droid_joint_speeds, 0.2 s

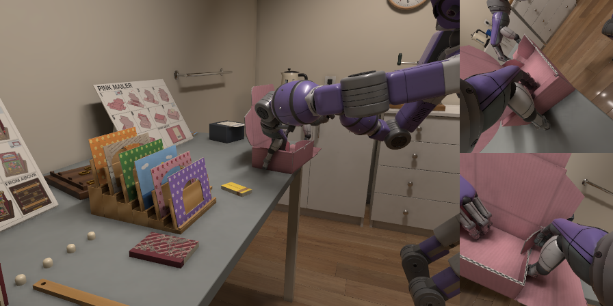R joints 49 22 -24 115 8 -77 47, 563 -126 838, 24 21 -95, 96 -20 20, 57, tips 17 11 124, 21 83 126, 4 83 125, -13 83 122. L joints 107 28 -90 65 113 -58 -82, 604 66 821, 23 1 -97, 23 97 6, 86, tips 15 4 125, 21 -97 125, 4 -97 126, -12 -97 122. Torso joints 379. Base. Camera 400 1109 1146, 31 -91 -27, -95 -32 0

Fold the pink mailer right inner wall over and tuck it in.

[-0.39, 0.34, 0.22, 0.36, -0.07, 0.32, -0.02, 0.40, -0.007, 0.002, 0.004, 0.000, 0.004, -0.005, 0.000, 0.000, 0.000, 0.000, 0.000, 0.000, 0.00, 0.00, 0.00, 0.00, 0.00, 0.00, 0.00, 0.11, 0.000, 0.000, 0.000, 0.000, 0.000, 0.000, 0.000, 0.000, 0.000, 0.000, 0.000, 0.000, 0.000, 0.000, 0.000, 0.00]
